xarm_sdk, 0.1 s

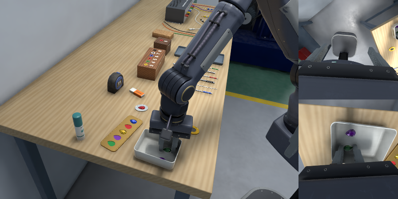R 456 -362 16, 0 0 -100, 70 -72 0, 25. L 445 -37 269, 0 0 -100, 0 -100 0, 110. Camera 787 -46 555, -49 -61 -63, -81 59 5
right.set_servo_cartesian([456.4, -361.8, 15.9, -180.0, 0.0, 44.2])
right.set_gripper_position(193)
left.set_servo_cartesian([444.6, -37.1, 269.1, -179.9, 0.1, -0.1])
left.set_gripper_position(850)

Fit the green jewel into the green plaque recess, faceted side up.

right.set_servo_cartesian([456.0, -361.9, 16.0, -180.0, 0.1, 44.2])
right.set_gripper_position(148)
left.set_servo_cartesian([444.6, -37.3, 269.2, -179.9, 0.1, -0.1])
